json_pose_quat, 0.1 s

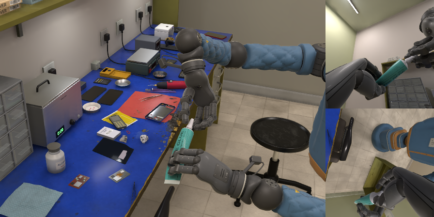R 674 -101 1104, 59 65 -47, -71 14 -69, 19, tips 16 29 124, 25 64 125, 6 64 124, -14 64 121. L 748 -23 1049, 53 -77 -35, -58 -3 -81, 8, tips 17 -33 124, 25 -60 124, 6 -56 125, -13 -52 121. Camera 1112 643 1616, -38 -79 -48, -91 41 3
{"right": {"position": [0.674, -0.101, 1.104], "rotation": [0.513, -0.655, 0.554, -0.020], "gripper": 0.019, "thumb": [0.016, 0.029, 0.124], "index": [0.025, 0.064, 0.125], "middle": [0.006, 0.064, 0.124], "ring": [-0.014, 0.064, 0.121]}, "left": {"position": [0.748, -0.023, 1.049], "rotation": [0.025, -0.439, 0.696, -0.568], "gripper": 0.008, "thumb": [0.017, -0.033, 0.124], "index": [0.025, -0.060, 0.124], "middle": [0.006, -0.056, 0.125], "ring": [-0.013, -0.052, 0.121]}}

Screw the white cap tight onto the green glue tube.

{"right": {"position": [0.674, -0.100, 1.106], "rotation": [0.486, -0.756, 0.411, -0.150], "thumb": [0.016, 0.028, 0.124]}, "left": {"rotation": [0.025, -0.439, 0.696, -0.567], "gripper": 0.000, "thumb": [0.018, -0.043, 0.121], "index": [0.025, -0.055, 0.123], "middle": [0.006, -0.054, 0.124]}}
